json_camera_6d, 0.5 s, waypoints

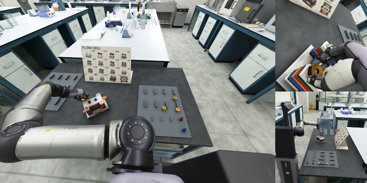R -360 50 628, 0 65 76, 82 -43 37, 17, tips 13 24 104, 21 54 105, 4 55 105, -9 36 47. Base. Head -86 49. Camera 605, 0 -66 -75
{"arm": {"position": [-0.360, 0.050, 0.628], "rotation": [-0.570, -0.621, 0.538, 0.822, -0.433, 0.370], "gripper": 0.017, "thumb": [0.013, 0.024, 0.104], "index": [0.021, 0.054, 0.105], "middle": [0.004, 0.055, 0.105], "ring": [-0.009, 0.036, 0.047]}, "base": [0.000, 0.000, 0.000], "head": [-1.499, 0.852]}

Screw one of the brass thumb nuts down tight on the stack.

{"arm": {"position": [-0.359, 0.051, 0.627], "rotation": [-0.287, -0.724, 0.627, 0.958, -0.216, 0.189], "gripper": 0.003, "thumb": [0.017, 0.053, 0.091], "index": [0.018, 0.039, 0.100], "middle": [0.005, 0.041, 0.099], "ring": [-0.009, 0.037, 0.047]}, "base": [0.000, 0.000, 0.000], "head": [-1.498, 0.851]}
